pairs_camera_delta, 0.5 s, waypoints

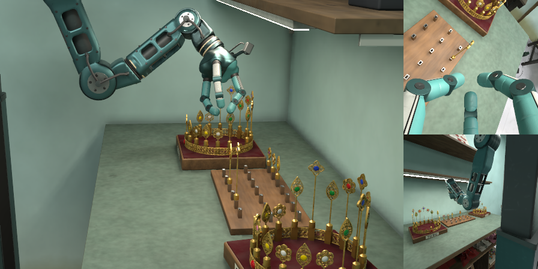R 48 -65 1317, 5 88 -48, -95 -11 -30, 21, tips 0 -19 153, 16 9 152, -16 9 152. Base. Camera 534, 1 -96 -28

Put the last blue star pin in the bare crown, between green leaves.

position x=+29 y=+44 z=-88 rotation rx=-8.6 ry=+11.1 rz=-9.2 grip=-1 thumb thumb_x=+0 thumb_y=+1 thumb_z=+0 index index_x=+0 index_y=+0 index_z=+0 middle middle_x=+0 middle_y=+0 middle_z=+0 | base forward=+0 left=+0 turn_left=+0.0
